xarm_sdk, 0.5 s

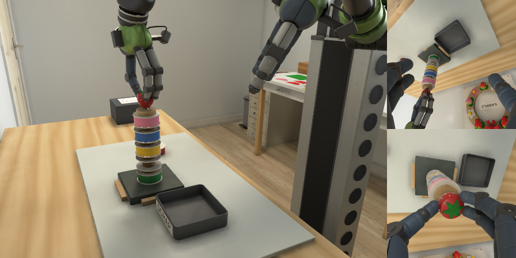R 630 128 232, -8 26 -96, -23 93 28, 27, tips 0 -24 145, 12 19 146, -12 21 145. L 502 352 298, 33 -29 -90, 66 75 0, 103, tips 0 61 146, 12 -59 147, -12 -59 147. Base. Camera 808 759 388, -39 -85 -34, -91 42 0
right.set_servo_cartesian([630.3, 127.5, 231.6, 164.0, -0.9, -165.9])
right.set_gripper_position(179)
right.move_thumb(0.0, -23.9, 144.8)
right.move_index(11.5, 19.0, 145.5)
right.move_middle(-11.5, 20.5, 145.4)
left.set_servo_cartesian([502.1, 352.3, 297.6, 179.9, 25.8, 138.4])
left.set_gripper_position(694)
left.move_thumb(0.0, 60.7, 145.7)
left.move_index(11.5, -59.4, 146.5)
left.move_middle(-11.5, -59.4, 146.5)
base.move(0.0, 0.0, 0.0)

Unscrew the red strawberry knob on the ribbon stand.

right.set_servo_cartesian([632.8, 129.0, 232.5, 164.1, -0.2, -93.2])
right.set_gripper_position(80)
right.move_thumb(0.0, -9.3, 140.3)
right.move_index(11.5, 12.7, 143.5)
right.move_middle(-11.5, 12.1, 142.7)
left.set_servo_cartesian([502.0, 352.7, 297.3, 180.0, 25.8, 138.4])
left.set_gripper_position(699)
left.move_thumb(0.0, 61.2, 145.5)
left.move_index(11.5, -59.7, 146.4)
left.move_middle(-11.5, -59.7, 146.4)
